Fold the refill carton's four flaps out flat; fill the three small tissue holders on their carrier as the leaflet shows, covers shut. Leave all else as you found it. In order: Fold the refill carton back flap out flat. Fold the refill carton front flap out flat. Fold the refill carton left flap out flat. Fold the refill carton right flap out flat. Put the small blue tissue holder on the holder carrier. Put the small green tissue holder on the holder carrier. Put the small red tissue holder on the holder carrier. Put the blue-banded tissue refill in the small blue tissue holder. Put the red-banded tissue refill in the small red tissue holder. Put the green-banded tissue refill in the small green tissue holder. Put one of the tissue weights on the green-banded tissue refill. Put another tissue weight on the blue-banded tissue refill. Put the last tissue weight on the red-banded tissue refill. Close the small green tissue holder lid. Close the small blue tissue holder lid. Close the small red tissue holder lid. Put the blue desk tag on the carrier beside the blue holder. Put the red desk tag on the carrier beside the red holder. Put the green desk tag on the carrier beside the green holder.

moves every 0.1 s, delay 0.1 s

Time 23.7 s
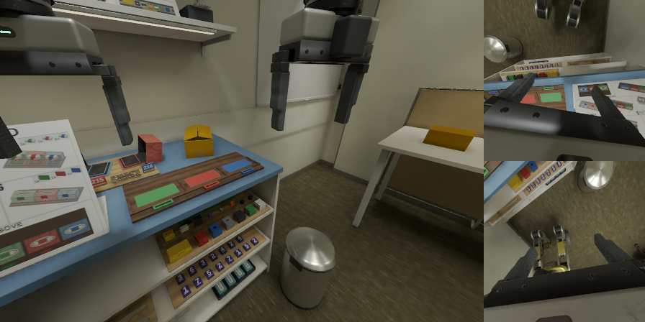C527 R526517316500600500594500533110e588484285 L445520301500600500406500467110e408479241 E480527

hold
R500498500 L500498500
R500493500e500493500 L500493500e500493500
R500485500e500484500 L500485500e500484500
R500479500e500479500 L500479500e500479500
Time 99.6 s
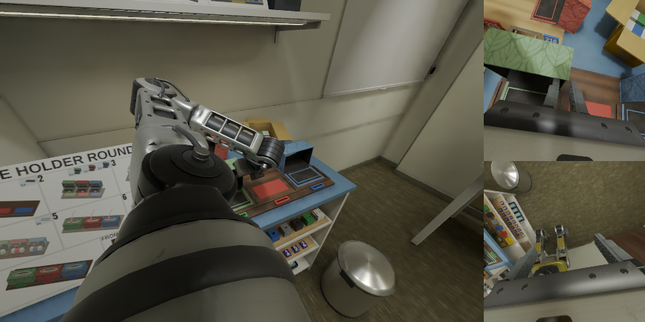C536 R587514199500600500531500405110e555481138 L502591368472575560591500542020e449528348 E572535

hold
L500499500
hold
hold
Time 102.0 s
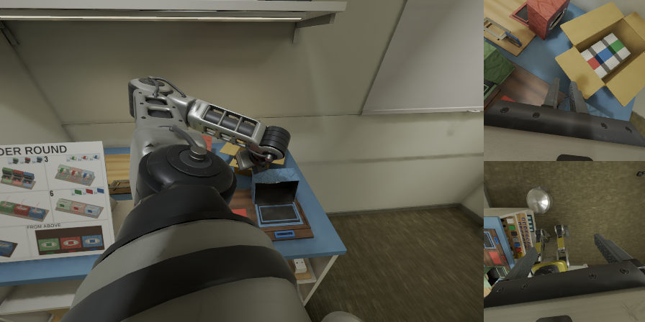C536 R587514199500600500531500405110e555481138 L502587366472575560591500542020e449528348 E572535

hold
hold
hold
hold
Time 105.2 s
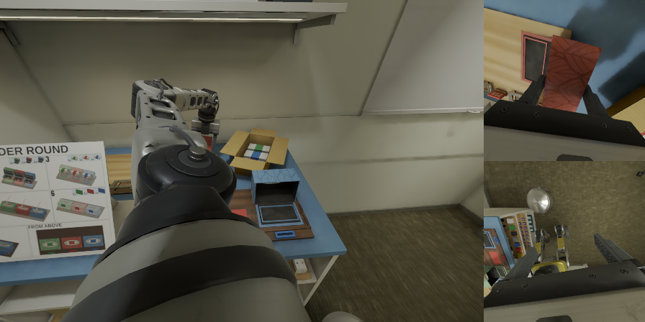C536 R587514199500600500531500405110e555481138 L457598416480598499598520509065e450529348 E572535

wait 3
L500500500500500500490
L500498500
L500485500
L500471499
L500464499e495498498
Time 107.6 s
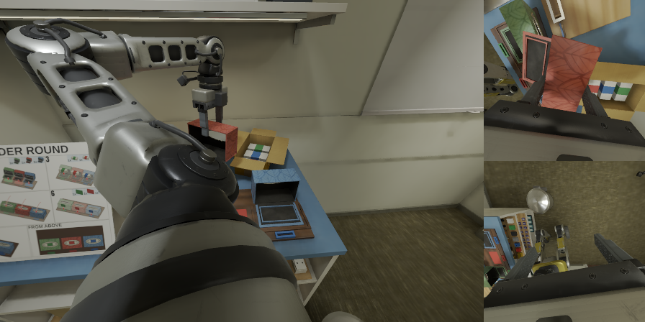C536 R587514199500600500531500405110e555481138 L478560374496600496539506592065e429507325 E572535

L513499473502479499500e493497488
L513500474502479499500
L512503476501480499500
L510508478501481499500
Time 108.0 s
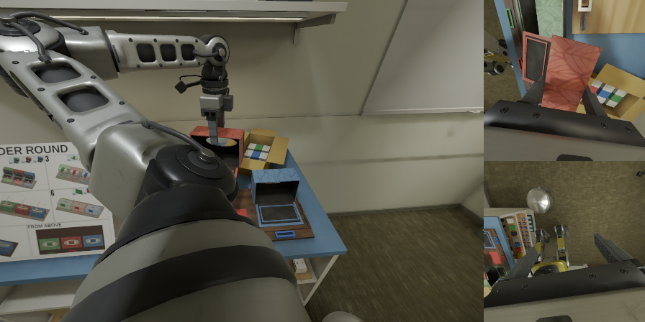C536 R587514199500600500531500405110e555481138 L483560362499600498508502600065e426505320 E572535

L509514481501483499500
L507527486501489499500
L505539491e500507505
L502545496e502509510
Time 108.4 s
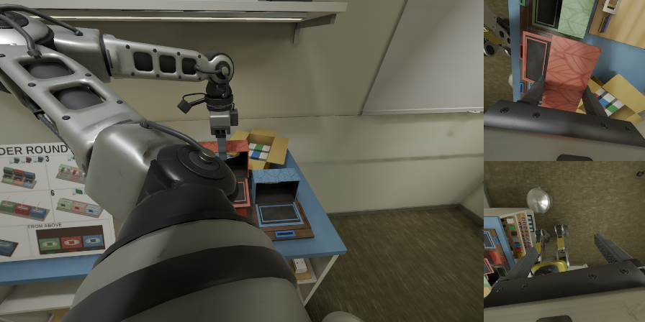C536 R587514199500600500531500405110e555481138 L486572356500600500491500600065e426505319 E572535

L501543499e503508511
L500526499
hold
hold
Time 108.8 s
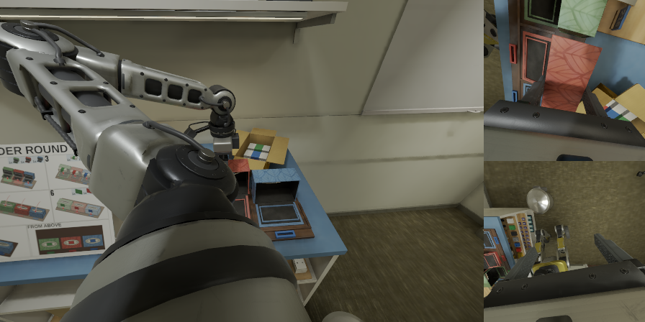C536 R587513199500600500531500405110e555481138 L486584355500600500491500600065e427507322 E572535

L499499500
hold
L500501500
L500508500
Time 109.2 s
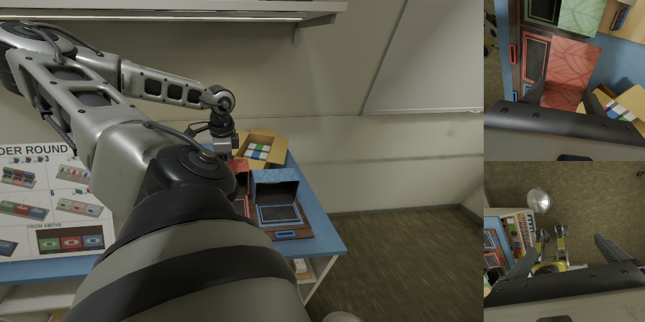C536 R587513199500600500531500405110e555481138 L486584356500600500491500600065e427507322 E572535

L500517500
L500522500500501500500
L501521500
L500516500
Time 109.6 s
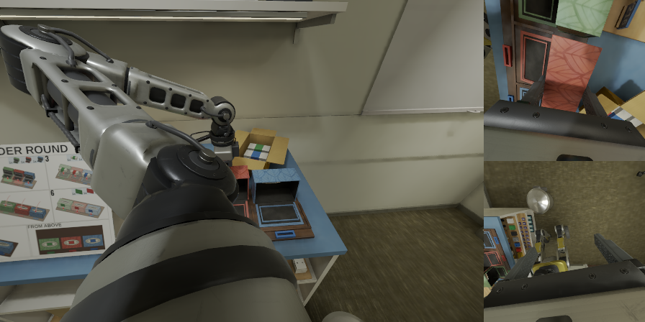C536 R587513199500600500531500405110e555481138 L486593356500600500492500600065e428508325 E572535

L500511500500500500521
L500505500
hold
hold
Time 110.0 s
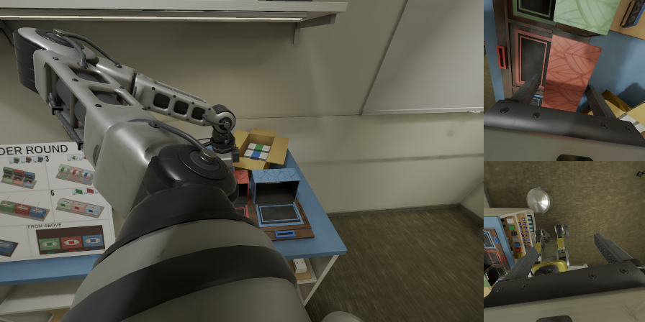C536 R587513199500600500531500405110e555481138 L486596356500600500492500600086e429508326 E572535

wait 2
L500480500e495498492
L501463503500501500500e494496489
L509472518500504500500e504502506
L518491537500507500500e517510527
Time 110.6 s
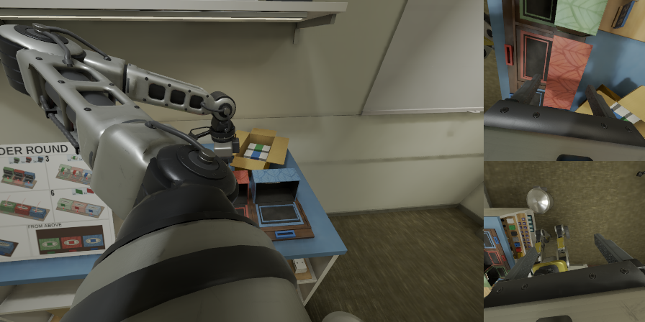C535 R587514199500600500531500405110e555481139 L488585359500600500494500600086e429508325 E572535

L523500546500509500500e523515534
L523501546500509500500e526517533
L523500545500509500500
L523500546500509500486
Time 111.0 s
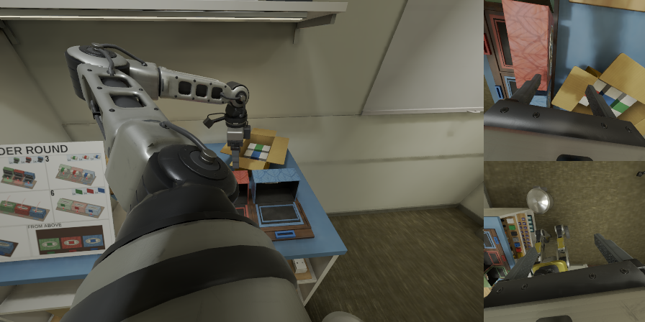C536 R587514199500600500531500405110e555481138 L498585379500600499508501600086e440515339 E572535

L523502546501508500500
L523504546501508500474
L523507546501509500500
L522510546501509501500
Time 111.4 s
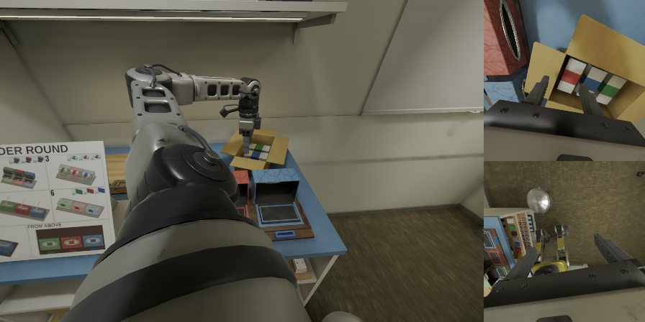C536 R587513199500600500531500405110e555481138 L508587399500600499521501598058e455525350 E572535

L522511545501509501500
L521512541501508500500
L513509525501505500500
L504504509
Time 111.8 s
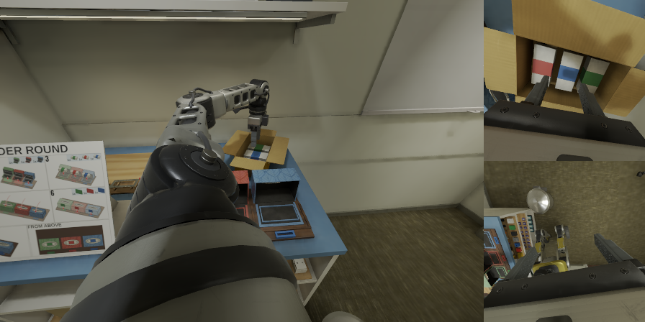C536 R587513199500600500531500405110e555481138 L516591414500600499531501595058e474538356 E572535

hold
L500500501
hold
L501501500
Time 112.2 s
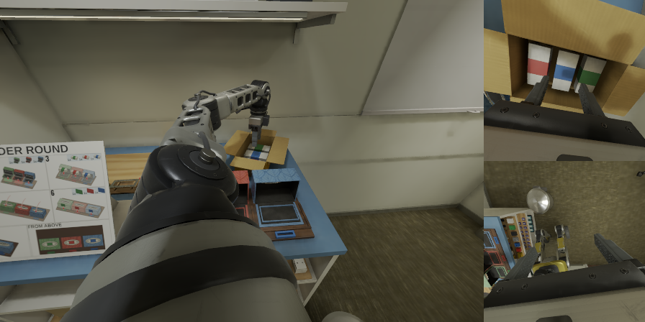C536 R587513199500600500531500405110e555481138 L516591415500600500531500595058e475538356 E572535

L501512500
L501525500
L501532500
L501532500
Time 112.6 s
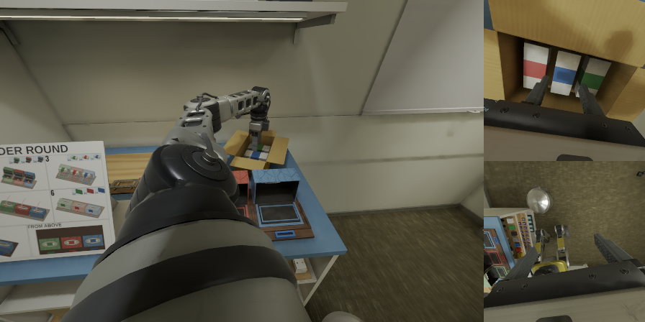C536 R587513199500600500531500405110e555481138 L516600415500600500531500595058e475540356 E572535

L500529500
L500524500
L500514500
hold
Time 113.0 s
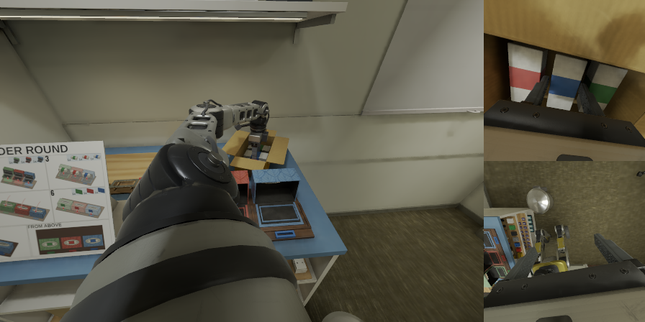C536 R587513199500600500531500405110e555481138 L517611415500600500531500595058e477544356 E572535

hold
L500500500500500500484
hold
L500500500
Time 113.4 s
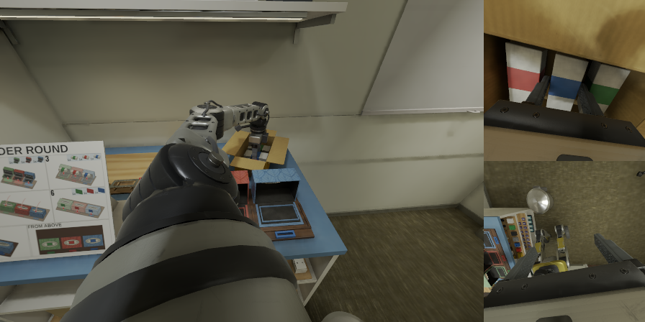C536 R587513199500600500531500405110e555481138 L517611415500600500531500595047e477544356 E572535

hold
hold
hold
L500484500500500500497
L500468500
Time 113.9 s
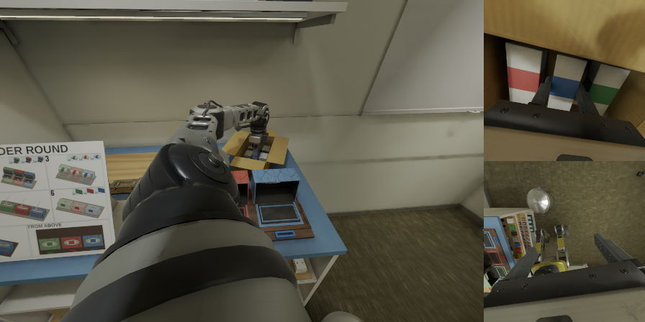C536 R587513199500600500531500405110e555481138 L517608414499600500531500595045e476543356 E572535

L500461500
L500462500
L500462500
L501464497500502500500
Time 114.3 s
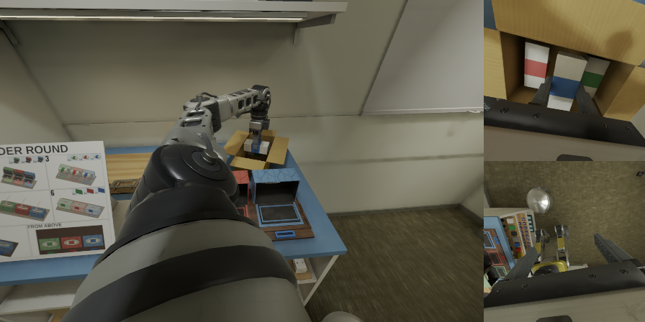C536 R587513199500600500531500405110e555481138 L517591415500600500531500595045e475538356 E572535

L503472483500512500500
L505482467500522500500
L505487458500528500500
L505488456499529500500
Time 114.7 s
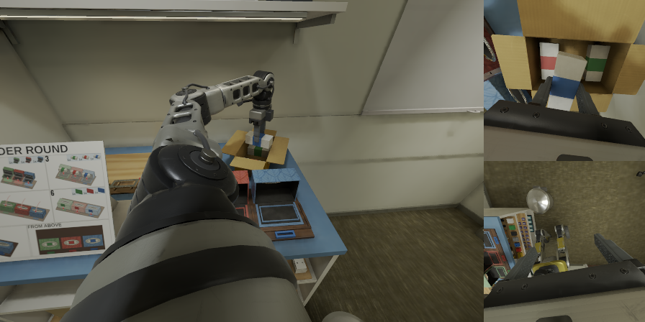C536 R587513199500600500531500405110e555481138 L518581403500600501557499583045e465532354 E572535

L506488457499529500500
L507488457499529500500
L506489457499529500500e485493494
L506490459499529499500e488496495
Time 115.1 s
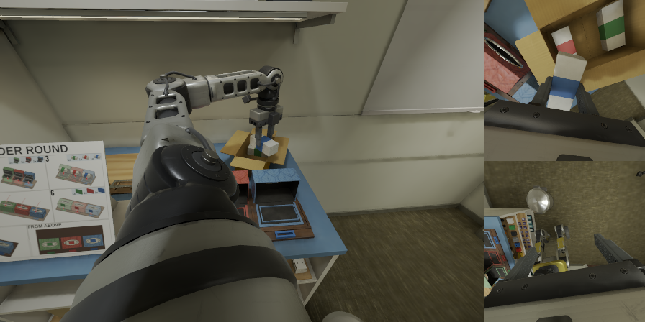C536 R587513199500600500531500405110e555481138 L521576384500600501586500551045e457527351 E572535

L506494462499529499500
L506497465499528500500
L506499467499528500500
L506500468499529500500
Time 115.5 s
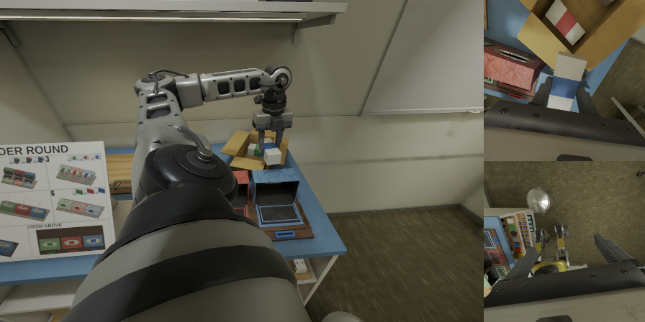C536 R587514199500600500531500405110e555481138 L523574369500600501599500510045e453526350 E572535

L505500472500529500500
L504500476500528500500
L504500480499528500500
L504500482499528500500
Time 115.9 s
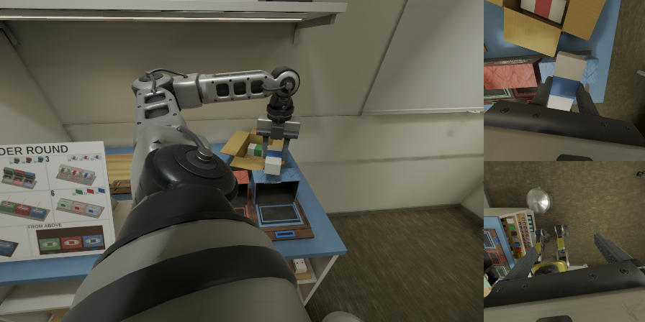C536 R587514199500600500531500405110e555481138 L525574358500600500594500467045e453525350 E572535

L504500483500528500500
L503500483500528500500
L503500483499528500500
L504500483499528500500
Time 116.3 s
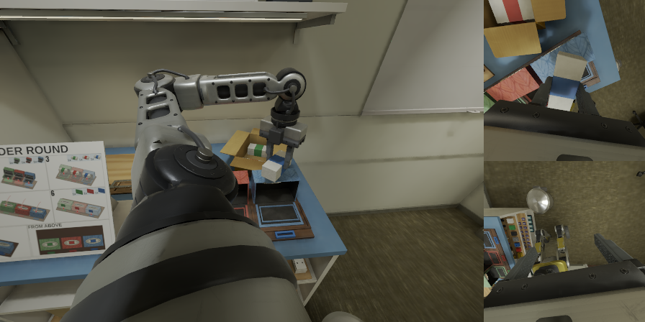C536 R587514199500600500531500405110e555481138 L526574350500600500572500431045e454526350 E572535

L504501484500528500500
L503502485500528500500
L503503487500528500500
L503506488500528500500
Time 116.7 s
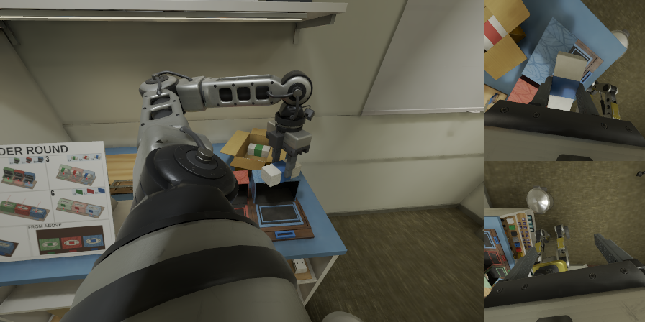C536 R587514199500600500531500405110e555481138 L528575344500600500537500407045e456527351 E572535

L503511487500525500500
L503518486500520500500
L502532490500511500500
L501546494
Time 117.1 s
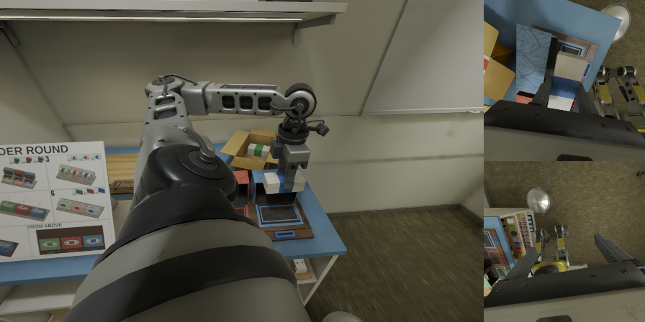C536 R587514199500600500531500405110e555481138 L529584338500600500508500400045e458528352 E572535

L501552498
L500548499
L500529500
L500510500
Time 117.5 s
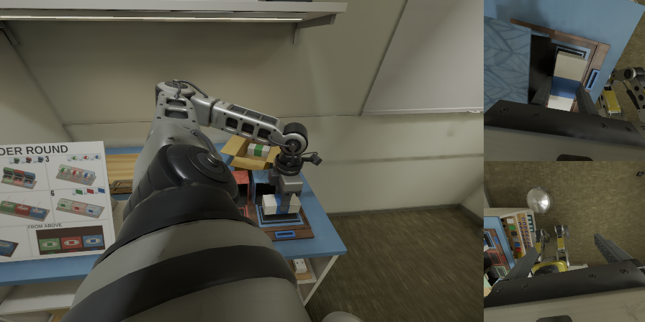C536 R587514199500600500531500405110e555481138 L529603338500600500508500400045e461530353 E572535

hold
hold
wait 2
L499504500500501500500
L499508500
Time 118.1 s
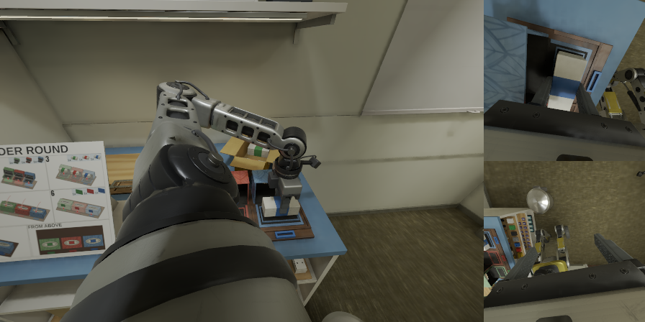C536 R587514199500600500531500405110e555481138 L529604338500600500507500400045e461530353 E572535

L499510500
L500510501500500500513
L500506501
L500502500
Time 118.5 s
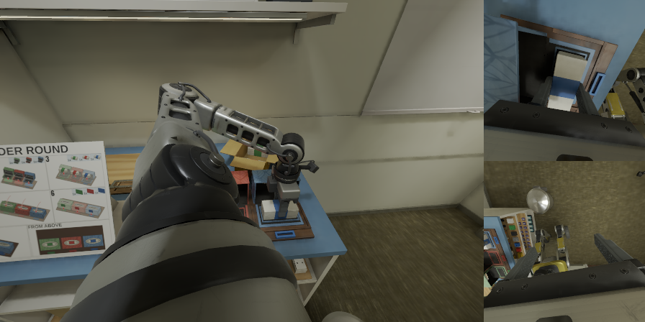C536 R587514199500600500531500405110e555481138 L529608338500600500507500400058e462531353 E572535

hold
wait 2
L500483500
L500464500
L498454502499502500500e487493496
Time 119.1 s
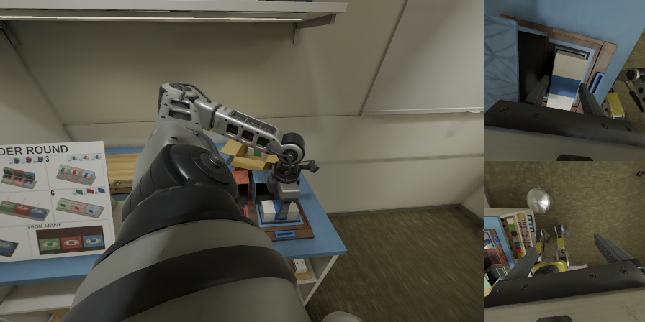C536 R587514199500600500531500405110e555481138 L529603338500600500507500400058e460529353 E572535

L495453506498504500500
L491459517496507500500
L487468528494510501500
L484482537493512501500
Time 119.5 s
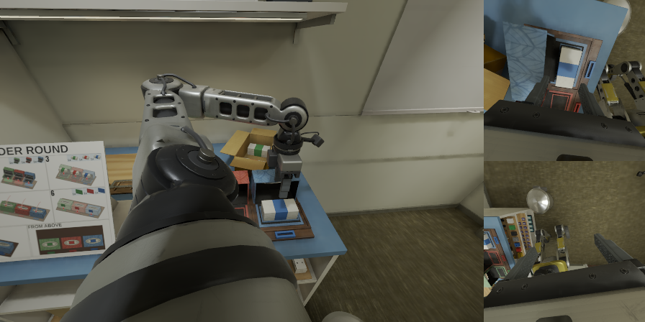C536 R587514199500600500531500405110e555481138 L526584343500600496499496400058e453526350 E572535

L483494544494512500500
L484501548495510500500
L487503549496509501500
L489507548497508501500
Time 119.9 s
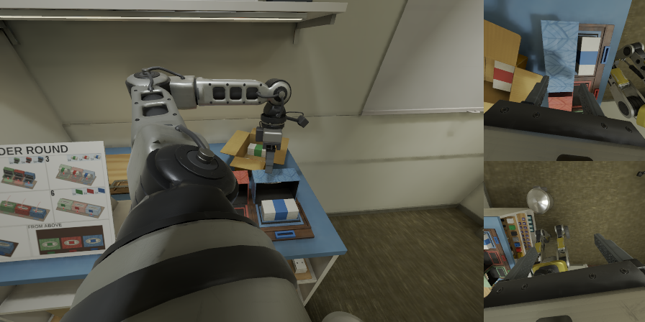C536 R587514199500600500531500405110e555481138 L519581362498599487483487402058e452525349 E572535

L489511548497506501500
L489513548498505501500
L490514549498506501500
L491513549498506501500
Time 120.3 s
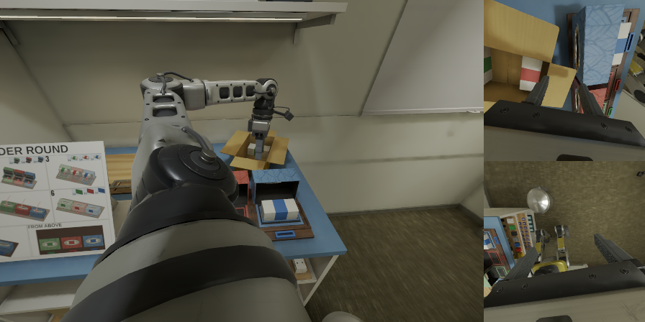C536 R587514199500600500531500405110e555481138 L514586383496598482474482405058e459529352 E572535

L491512545499505501500
L494508528500503501500
L498503510500502501500
hold
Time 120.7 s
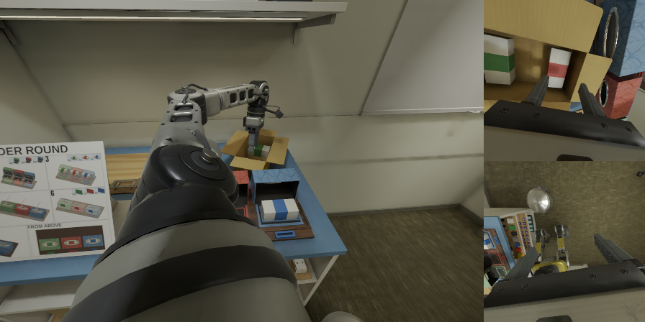C536 R587514199500600500531500405110e555481138 L511589398494598479469479407058e468535355 E572535

hold
L501515500501499500500
L501529500502498501500
L501535500
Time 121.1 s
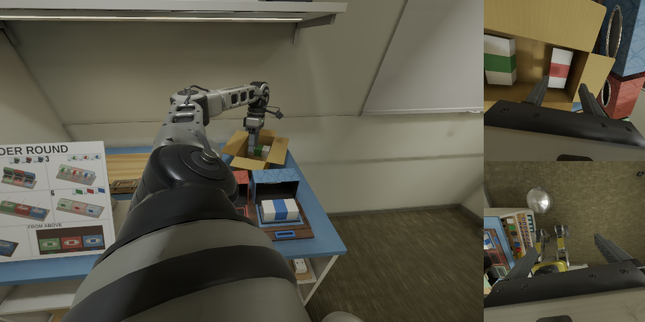C536 R587514199500600500531500405110e555481138 L511594399493598480469479407058e468535355 E572535

L501533500
L500528500
L500523500501500499500
L501515500506500498500
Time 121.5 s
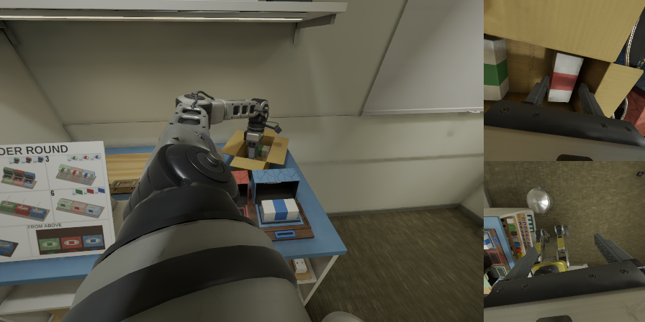C536 R587514199500600500531500405110e555481138 L512607399493598481470480407058e470538355 E572535

L500507500511500497496
L499503500513500496500
L500503501512500495500
L500502500507500497500
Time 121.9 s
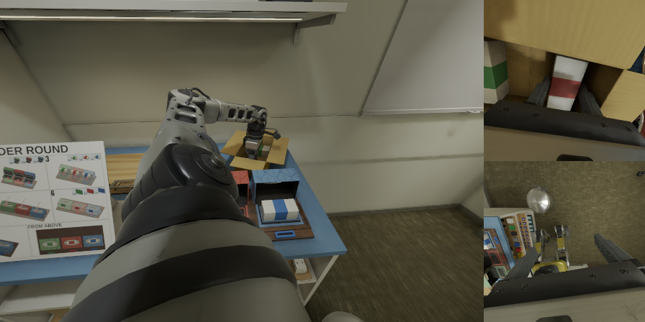C536 R587514199500600500531500405110e555481138 L512611399498600497469496405054e462532354 E572535

hold
hold
L500500500500500500488
hold
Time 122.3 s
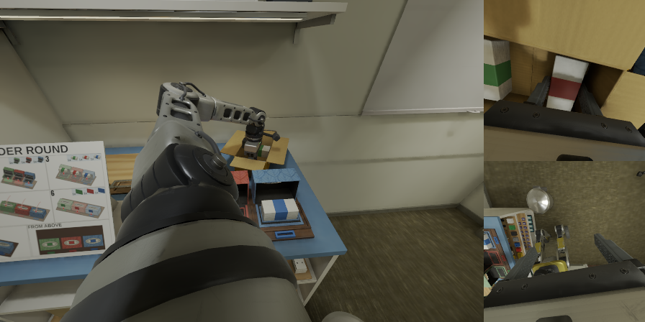C536 R587514199500600500531500405110e555481138 L512611399500600501469500405054e461531353 E572535

hold
hold
hold
hold
L500482500
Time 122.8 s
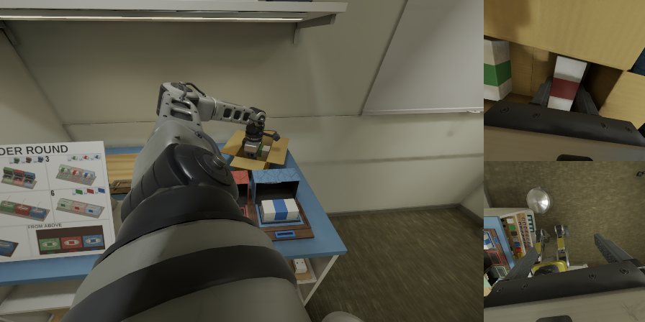C536 R587514199500600500531500405110e555481138 L512611399500600501469501405045e461531353 E572535

L500464500
L500456500e491493497
L500458500e492497497
L500459500
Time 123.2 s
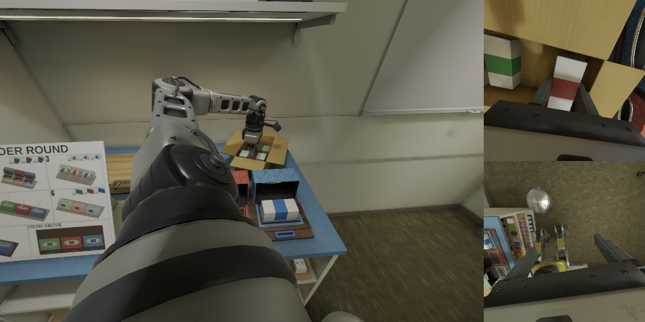C536 R587514199500600500531500405110e555481138 L512596399500600501469501405045e458528352 E572535

L500462500
L500476500
hold
hold
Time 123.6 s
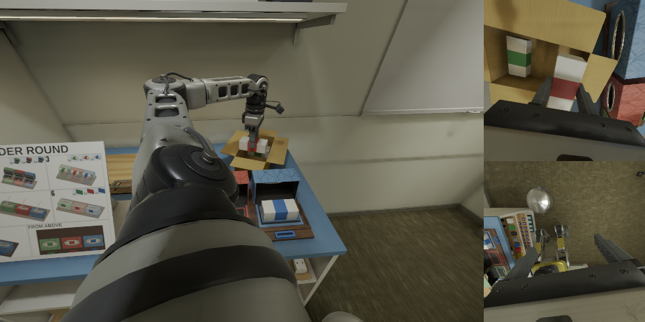C536 R587514199500600500531500405110e555481138 L512583399500600501469501405045e457527351 E572535

hold
L500500500 B498500500
B490500500
B475500499
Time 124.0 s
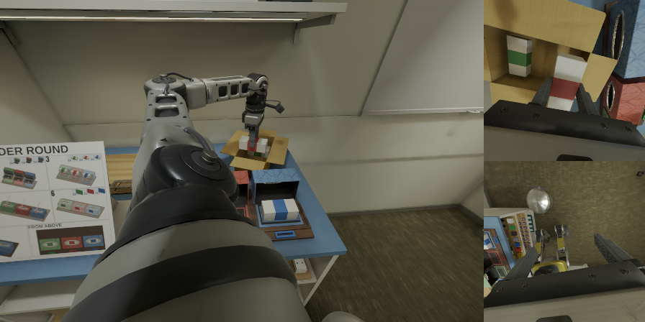C536 R587514199500600500531500405110e554481138 L512584399500600501469500405045e456527351 E572535

B461500499
B455500499
B459500499
B472500499
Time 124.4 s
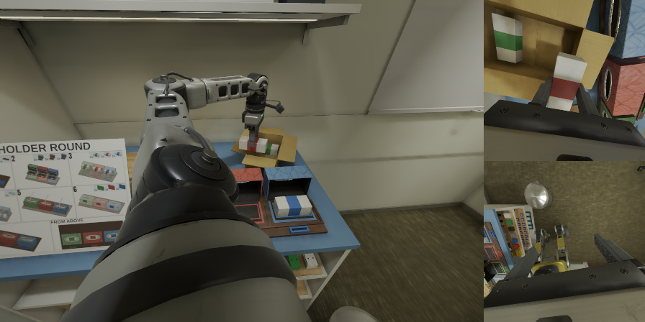C536 R587514199500600500531500405110e553481137 L512583399500600501469501405045e456527351 E572535

hold
hold
L502500497 B500500500
L500494478500497500500
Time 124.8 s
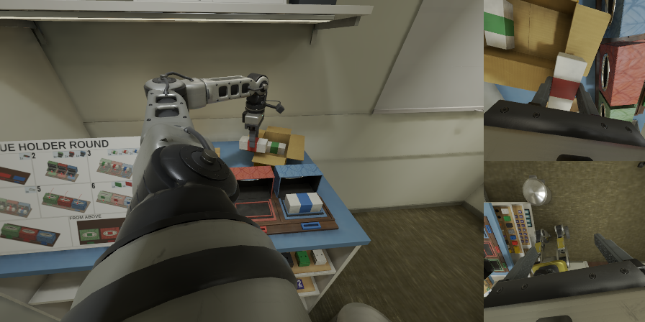C536 R587514199500600500531500405110e554481138 L512584398500600501469500405045e456527351 E572535

L499487457500495500500
L501485448500494500500
L502486447499494500500
L500487446499494500500
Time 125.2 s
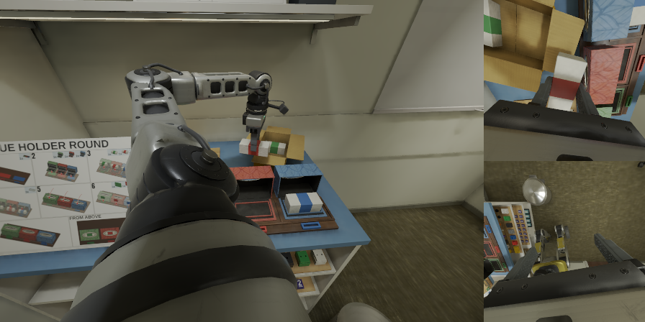C536 R587514199500600500531500405110e555481138 L512579381500600501476501403045e447520346 E572535

L500489445499493500500e484492488
L500493445499491500500e486495489
L499499446499489500500e488495490
L497509451499487500500
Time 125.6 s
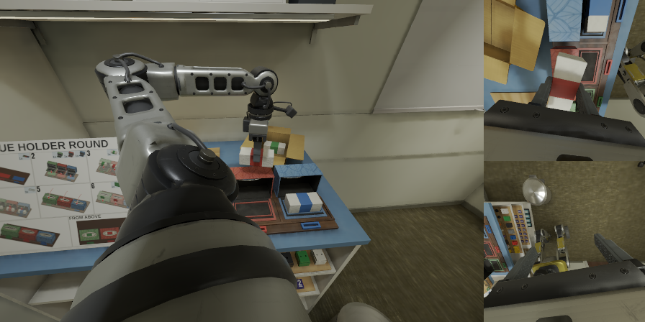C536 R587514199500600500531500405110e555481138 L512575357499600501488501401045e441517341 E572535

L496521458499486499500
L497537474499490500500
L498548489499495500500
L499554496499497500500
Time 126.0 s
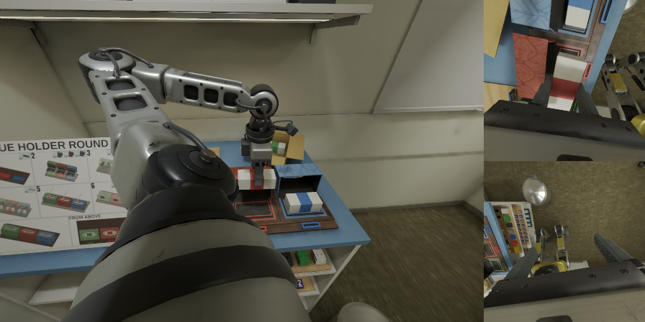C536 R587514199500600500531500405110e555481138 L510587343499600500505500400045e441515340 E572535

L499550498
L499530499500499500500
L499510499
hold
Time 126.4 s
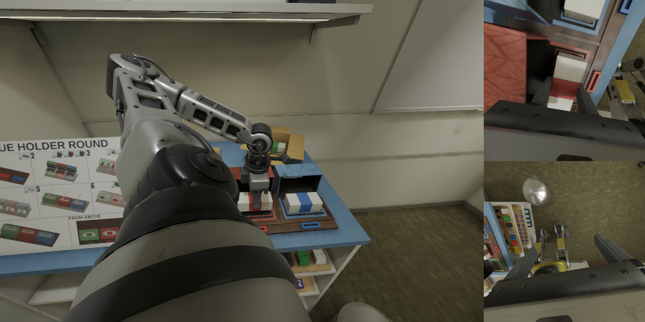C536 R587514199500600500531500405110e555481138 L510604342499600500507500400045e445517344 E572535

hold
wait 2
L499503501500500499500
L498508501500499499500
L499510501500499499500
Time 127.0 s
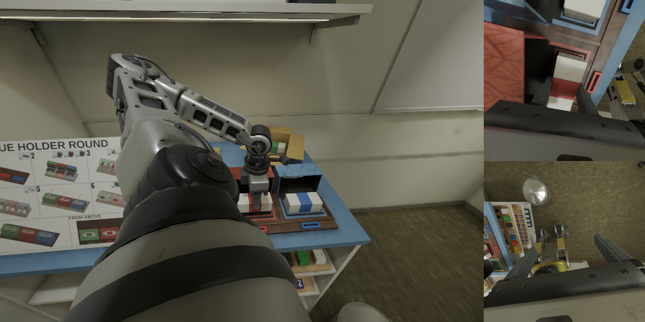C536 R587514199500600500531500405110e555481138 L509605342500600500507500400045e445517344 E572535

L500510500500500499513
L500506500
hold
hold
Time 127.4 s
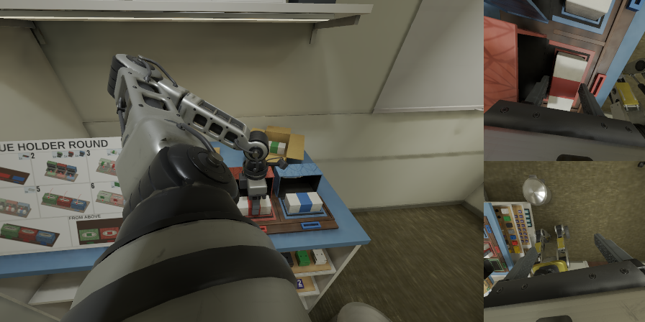C536 R587514199500600500531500405110e555481138 L509608342501600500508500400058e446517344 E572535

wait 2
L500480500e492498494
L500459500e483494487
L500451500
L500455500
